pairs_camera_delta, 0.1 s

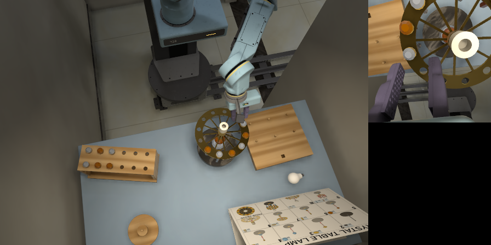R 171 -19 951, 11 69 72, -97 24 -8, 31. Base. Camera 1947, -2 -35 -94

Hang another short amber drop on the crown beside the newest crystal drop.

position x=-50 y=+1 z=-15 rotation rx=+0.5 ry=+0.9 rz=+1.8 | base forward=+0 left=+0 turn_left=+0.0
